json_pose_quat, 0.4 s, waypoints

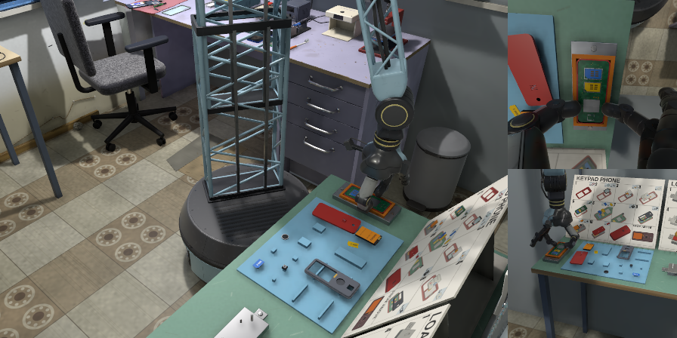R 656 165 25, -1 0 -100, -58 82 1, 32, tips 0 -30 157, 30 115 164, 0 25 160, -30 115 164. Camera 1421 -356 798, -77 20 -61, 26 97 0
{"arm": {"position": [0.656, 0.165, 0.025], "rotation": [0.004, 0.302, -0.953, -0.003], "gripper": 0.032, "thumb": [0.000, -0.030, 0.157], "index": [0.030, 0.115, 0.164], "middle": [0.000, 0.025, 0.160], "ring": [-0.030, 0.115, 0.164]}}

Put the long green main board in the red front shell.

{"arm": {"position": [0.656, 0.165, 0.026], "gripper": 0.029, "thumb": [0.000, -0.029, 0.158], "index": [0.030, 0.122, 0.160], "ring": [-0.030, 0.123, 0.158]}}
